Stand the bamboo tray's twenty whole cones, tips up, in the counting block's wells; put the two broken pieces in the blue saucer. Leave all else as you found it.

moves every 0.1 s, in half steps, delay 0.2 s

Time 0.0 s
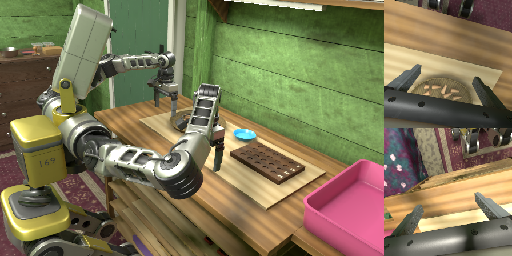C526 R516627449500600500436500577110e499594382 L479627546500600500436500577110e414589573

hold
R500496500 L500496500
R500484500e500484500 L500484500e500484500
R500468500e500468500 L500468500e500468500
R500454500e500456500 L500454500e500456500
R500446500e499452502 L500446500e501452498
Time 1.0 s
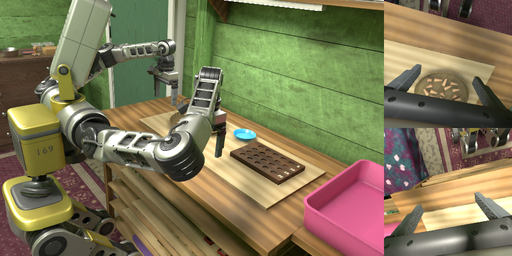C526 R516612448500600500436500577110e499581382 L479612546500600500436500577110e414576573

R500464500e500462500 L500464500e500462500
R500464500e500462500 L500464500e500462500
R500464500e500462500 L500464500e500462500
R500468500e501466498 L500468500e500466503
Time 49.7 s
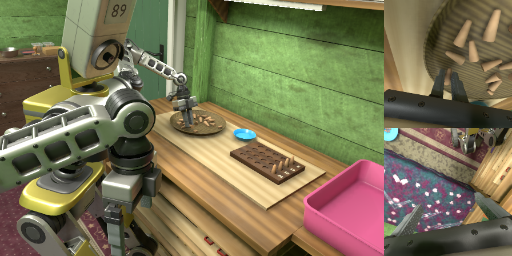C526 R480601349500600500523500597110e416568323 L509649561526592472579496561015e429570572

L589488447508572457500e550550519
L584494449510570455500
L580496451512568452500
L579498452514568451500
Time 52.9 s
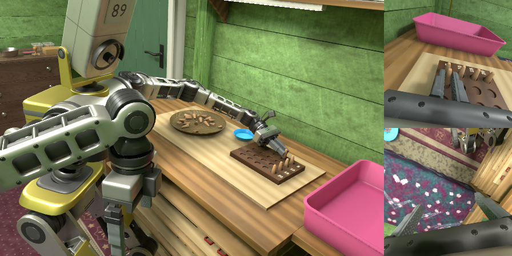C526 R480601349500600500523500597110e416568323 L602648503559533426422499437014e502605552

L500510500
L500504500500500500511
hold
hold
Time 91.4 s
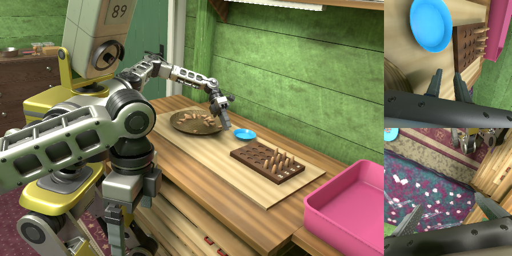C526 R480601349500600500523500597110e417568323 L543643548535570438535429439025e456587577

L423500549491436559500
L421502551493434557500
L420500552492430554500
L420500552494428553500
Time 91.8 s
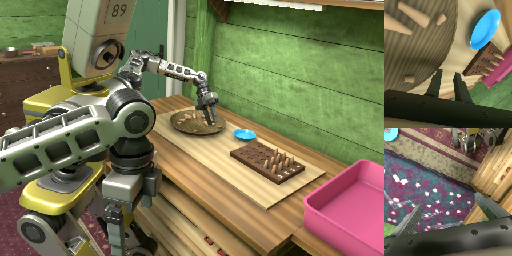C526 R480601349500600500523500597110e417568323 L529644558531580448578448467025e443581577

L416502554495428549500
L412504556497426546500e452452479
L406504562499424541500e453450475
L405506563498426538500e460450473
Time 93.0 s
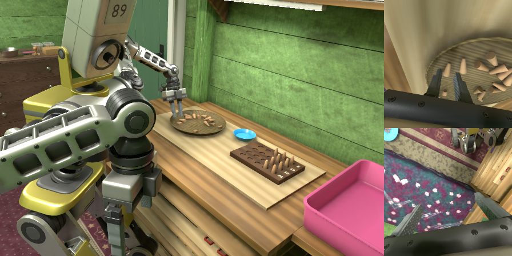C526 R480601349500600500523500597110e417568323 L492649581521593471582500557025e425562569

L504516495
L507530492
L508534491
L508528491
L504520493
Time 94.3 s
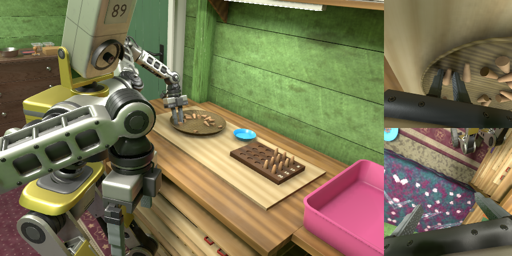C526 R480601349500600500523500597110e417568323 L494657579520593471582500557015e428565571

hold
L500500500500500500496
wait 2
L500482500
L505462497501504498500
L526450480501522490500e486500495
L550448461499542480500
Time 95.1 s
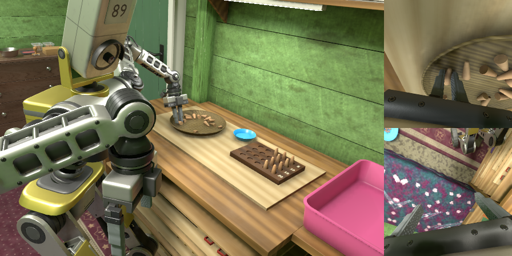C526 R480601349500600500523500597110e417568323 L495651578521593471584499555015e427563570

L571462446498560469500
L583478435499572462500
L589488432501576456500
L585494436501574453500
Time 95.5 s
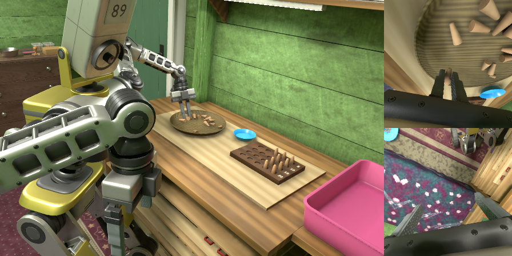C526 R480601349500600500523500597110e417568323 L508645568525588461596481519015e429569572

L581496438504572450500
L578498441506570447500e551552515
L577498442506566444500e546548511
L576498444506564441500
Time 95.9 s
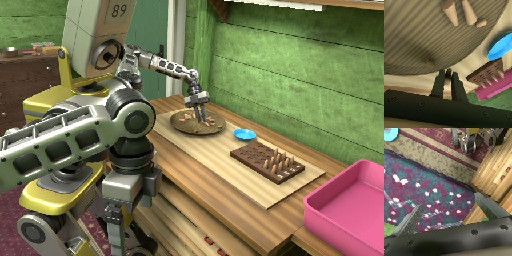C526 R480601349500600500523500597110e417568323 L525644554531579448580448468015e440580576

L573498444507562440500
L573500444511560438500
L570500447511556438500
L567500447510552437500
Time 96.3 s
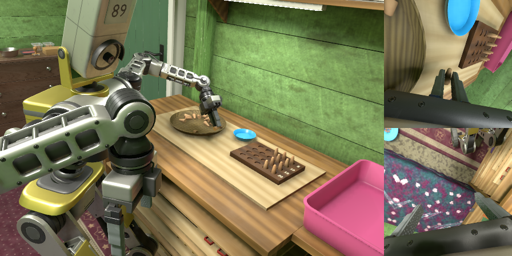C526 R480601349500600500523500597110e417568323 L541643542536568436529427438015e452587577

L565500450510546437500
L565500450510542440500
L563498452512540441500
L563500452513538440500
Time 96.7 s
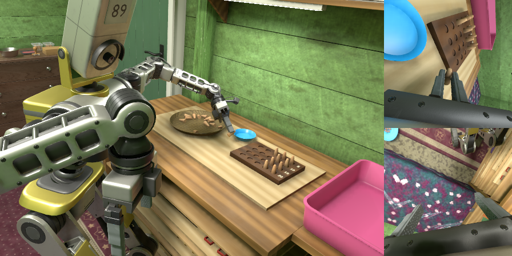C526 R480601349500600500523500597110e417568323 L557643529539554426467433433015e466589575

L565500450513534440500
L569500449511532438500
L573500444513530437500
L577502442514528435500
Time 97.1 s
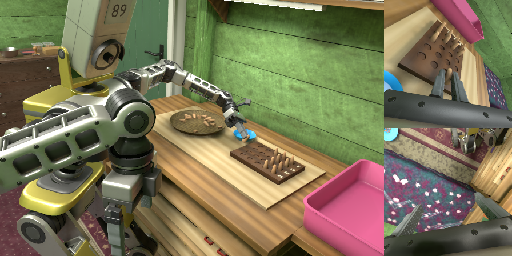C526 R480601349500600500523500597110e417568323 L570643520541544420431458441015e480591570

L574506440512524441500
L566510443508518454500e566528449
L544514459505510473500
L525514474
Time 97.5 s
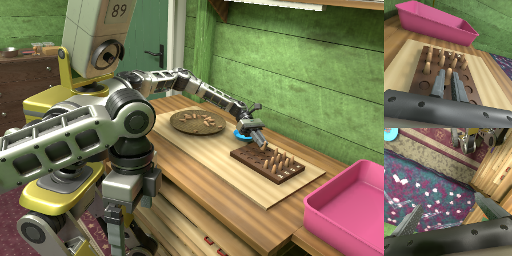C526 R480601349500600500523500597110e417568323 L585644507542533416412496454015e495598560

L508512488
hold
hold
hold
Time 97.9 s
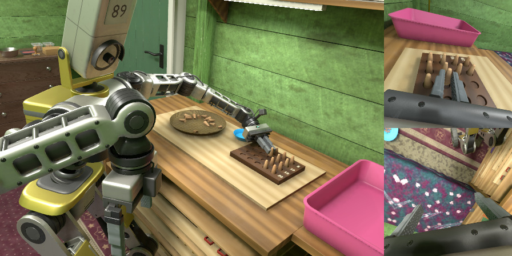C526 R480601349500600500523500597110e417568323 L588647504543532416411500455015e499599556

L500504500502500501490
L500510500
L500514500
L500514500499500502500
L500508500
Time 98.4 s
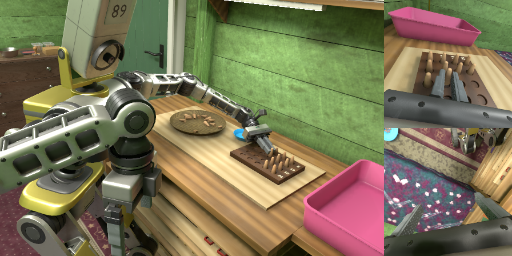C526 R480601349500600500523500597110e417568323 L588648504543533416411500455014e499600556

L500504500500500500511
L500502500
hold
hold
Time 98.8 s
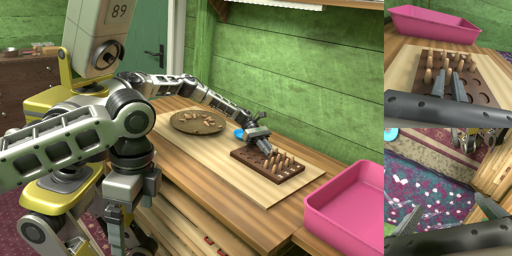C526 R480601349500600500523500597110e417568323 L588649504543533416411500455025e499601555

hold
hold
L491492516
L480484533500498503500
L457476555496490520500
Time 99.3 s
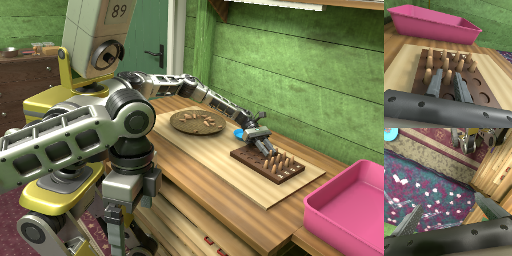C526 R480601349500600500523500597110e417568323 L587649506543533416411499455025e499600556

L437474567491484537500
L427478572488476553500
L428486564486470562500
L433494558486466562500
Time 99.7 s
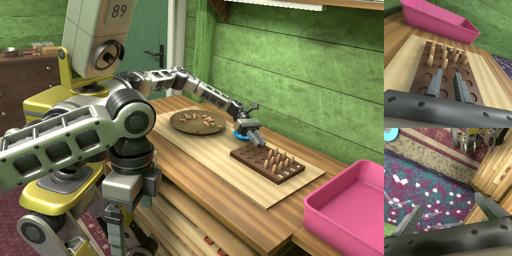C526 R480601349500600500523500597110e417568323 L576644518543539419420476446025e486594567

L437498554486466562500
L441498552487464560500
L444500549486462559500
L444500549484460558500
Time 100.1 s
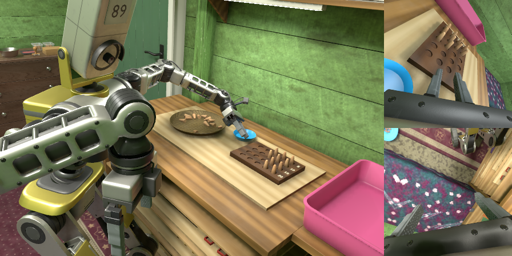C526 R480601349500600500523500597110e417568323 L561643532543553427460438432025e471590574

L444500549486456559500
L441500549486452559500
L440500551486448559500
L440500554486444559500e442490505
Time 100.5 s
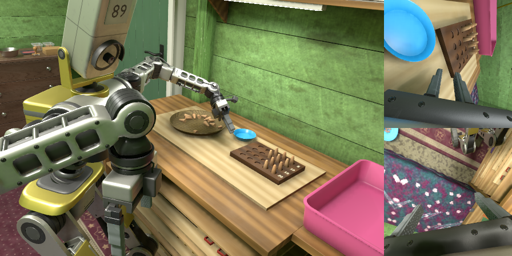C526 R480601349500600500523500597110e417568323 L550643541542562434506425434025e458588577

L439500555486440559500
L436502555485436556500
L433502556485434556500
L434500557485432553500
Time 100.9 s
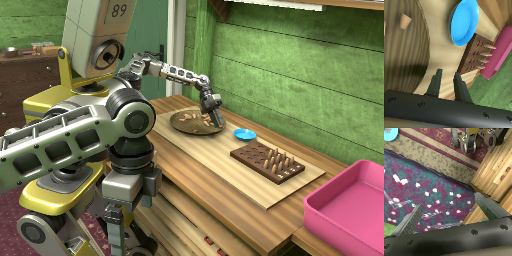C526 R480601349500600500523500597110e417568323 L535643554540575446567437462025e445584577

L434500557488428550500
L433502558488426548500e455462487
L430502561487424545500
L426502563490424542500
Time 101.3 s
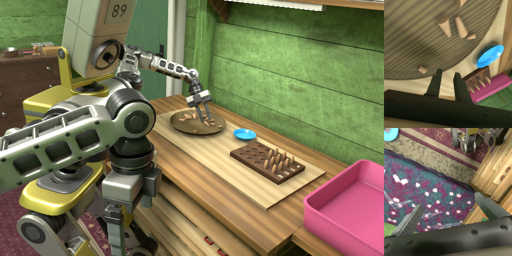C526 R480601349500600500523500597110e417568323 L522643565536583458592462504025e435576575

L425502565490422539500
L421504569491420535500e469448475
L418506572494422532500e473456476
L428510562496440523500e480472483
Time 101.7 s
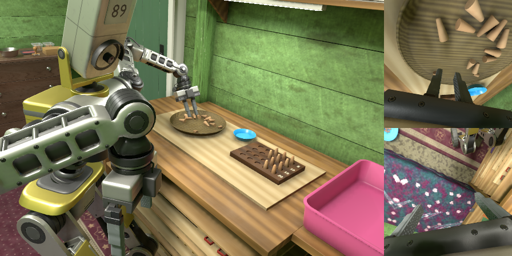C526 R480601349500600500523500597110e417568323 L504644581532591473576492564025e427565570

L446516546498462514500
L473520525499482507500
L493520508
L501514498
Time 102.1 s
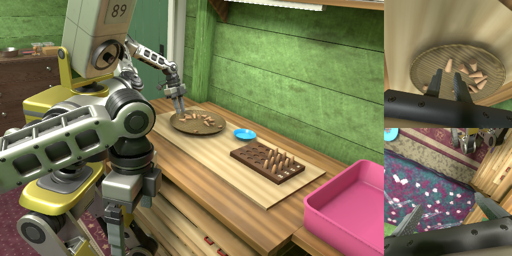C526 R480601349500600500523500597110e417568323 L495647589529593479559500581025e424561568

hold
hold
hold
L505516497
L511530494
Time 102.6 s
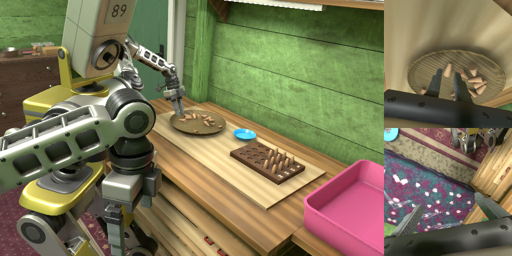C526 R480601349500600500523500597110e417568323 L495649589529593479559500581025e425562568

L511534494
L508528494
L507520495
L504512498
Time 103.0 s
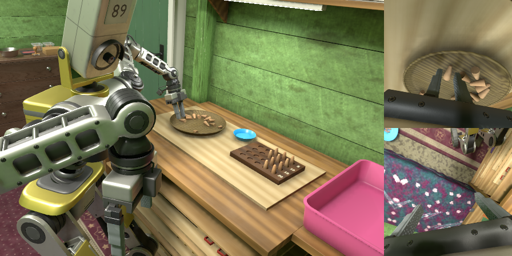C526 R480601349500600500523500597110e417568323 L497655588529593479559500581025e428564570

L500504500
hold
L500500500500502500486
L500500500
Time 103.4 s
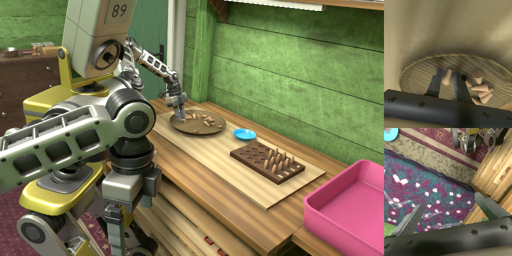C526 R480601349500600500523500597110e417568323 L497656587529593479559500581025e429564571

hold
hold
L500500500500500500496
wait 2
L501482498
L504462495500504497500
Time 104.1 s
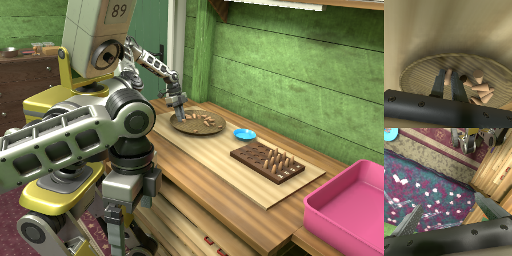C526 R480601349500600500523500597110e417568323 L497656587529593479560500580015e429564571

L520450477501522493500e484498494
L541450456503544484500
L561462439505564476500
L572476427506576468500
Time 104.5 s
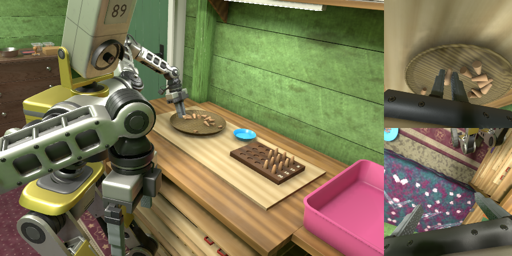C526 R480601349500600500523500597110e417568323 L500649584530592476568497573015e426564570

L574488424507580464500
L570494426509578463500
L567498429510576458500e531552519
L565498432510574455500e531554516
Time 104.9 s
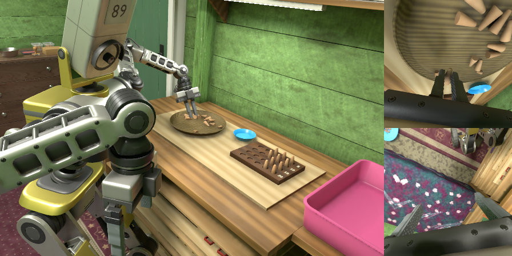C526 R480601349500600500523500597110e417568323 L516644567534586462594471520015e431572573

L562498435511572451500
L561498436512570450500
L561498436513568448500
L561500436513566445500
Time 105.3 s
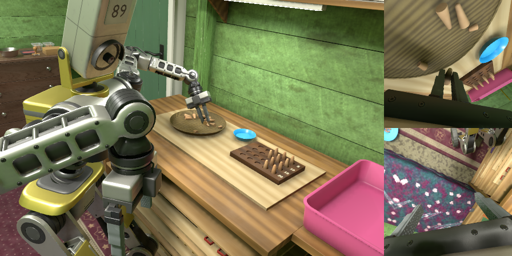C526 R480601349500600500523500597110e417568323 L528644554538578450579445474015e439582576

L561500436514562441500
L560500438516560439500
L558498439516556439500
L557498441514552441500
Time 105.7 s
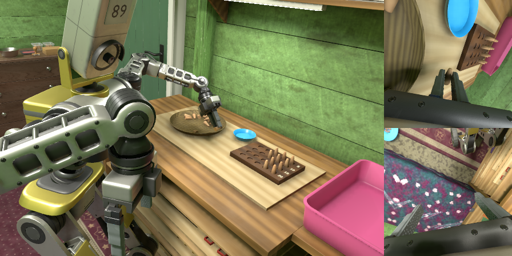C526 R480601349500600500523500597110e417568323 L541643541541567438531426440015e451588577

L554500444514548441500
L553500445514544441500
L552500447515540444500
L552500447513538445500
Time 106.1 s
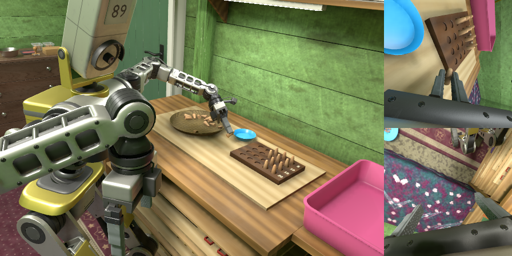C526 R480601349500600500523500597110e417568323 L555643527542555428468434432015e464590576

L552500447513534445500
L553500445512532444500
L557500441513530442500
L561502436514530441500e574510464
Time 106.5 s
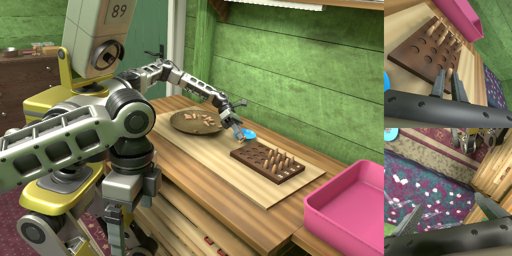C526 R480601349500600500523500597110e417568323 L564643517542546422433457439015e477591571

L558506437512524447500
L551508441508518457500
L535516456505510476500
L519516472
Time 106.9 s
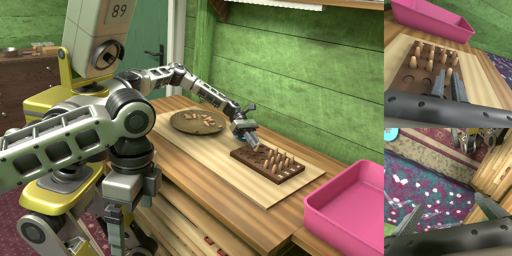C526 R480601349500600500523500597110e417568323 L577644503543536417412493452015e491594563

L508510488
L501504496
hold
hold
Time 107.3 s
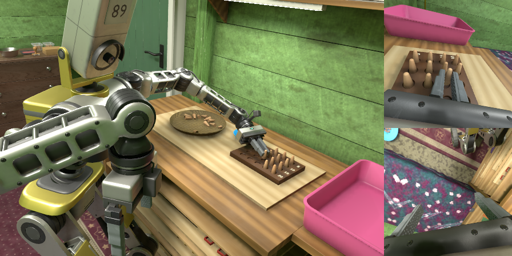C526 R480601349500600500523500597110e417568323 L581647498543534416411500455015e495596561

L500506500497500503490
L501512498496500505500
L501516498
L500514500
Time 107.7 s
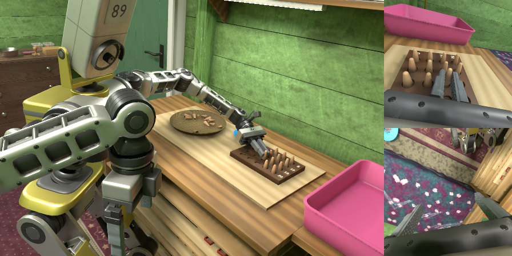C526 R480601349500600500523500597110e417568323 L581648498542533416411497455014e495597560

L500508500
L500504500500500500511
hold
hold
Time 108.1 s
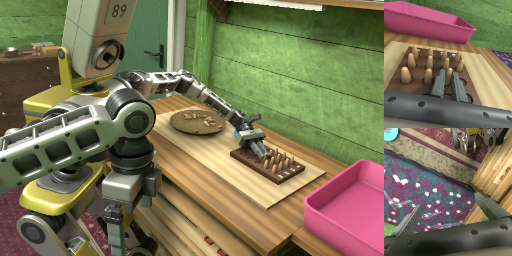C526 R480601349500600500523500597110e417568323 L581650498542533415411497455025e496598559

hold
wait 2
L492492515
L484484531500498503500
L472478553497494516500
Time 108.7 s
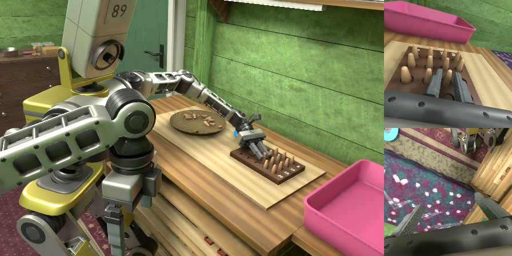C526 R480601349500600500523500597110e417568323 L581650498542533415411497455025e495597560

L465476565494488532500
L462480568492482546500
L465486562490476555500
L468492557488472559500
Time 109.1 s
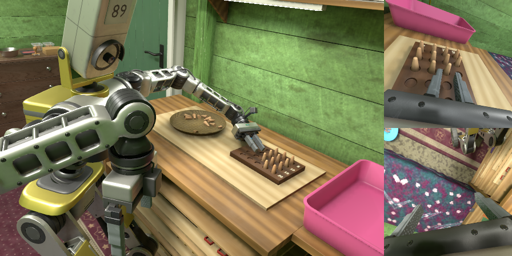C526 R480601349500600500523500597110e417568323 L573645511542539418418478448025e486592567

L470494556488470559500
L471496554488468559500
L471498552490468557500
L471500549490464557500
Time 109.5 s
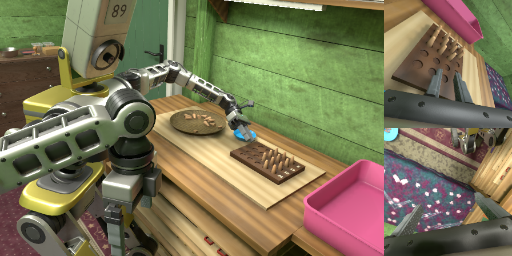C526 R480601349500600500523500597110e417568323 L568643522540549423443447437025e478590571

L472500550490462557500
L471500552490458557500
L471500552491456556500
L471500552491454556500
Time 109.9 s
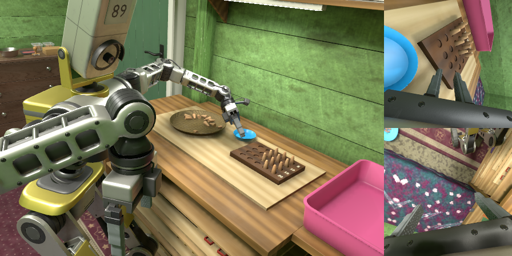C526 R480601349500600500523500597110e417568323 L561643534537561430494426433025e471589574

L472500553493450557500
L471500554493446557500
L468502555493444557500
L467502556492440554500e479506503
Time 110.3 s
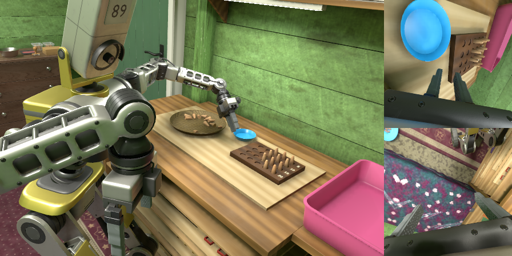C526 R480601349500600500523500597110e417568323 L555643544534571438541430442025e465590575

L466502560494436553500e477508502
L465500562495432551500e478506504
L466500563496430550500e482502503
L463502566498430548500
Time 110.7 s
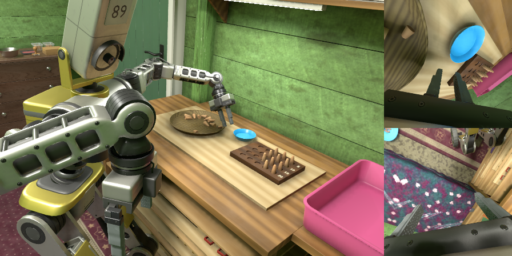C526 R480601349500600500523500597110e417568323 L547643559529582451588457480025e460591576

L462502568499428544500
L458506572500426543500
L458508575501430538500
L465512565500448527500
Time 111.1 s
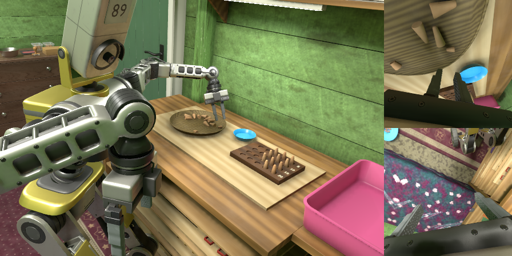C526 R480601349500600500523500597110e417568323 L540644571524589462596484524025e456591577

L473516546501468514500
L487518524500486506500
L498520506
hold
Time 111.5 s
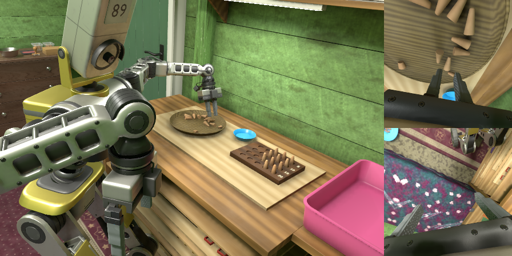C526 R480601349500600500523500597110e417568323 L533647583520593470584500555025e454590577

L501504498
hold
hold
hold
hold
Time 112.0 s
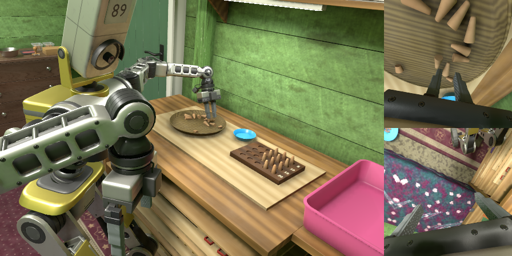C526 R480601349500600500523500597110e417568323 L534649584520593470584500555025e455590577

L501500498
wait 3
L507514495
L512528489
L512528489
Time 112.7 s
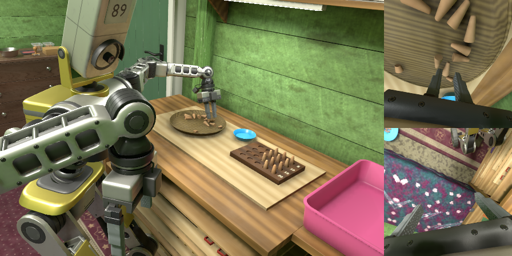C526 R480601349500600500523500597110e417568323 L534649583520593470584500555025e455590577

L507520492
L501514496
L498512499
L498510499
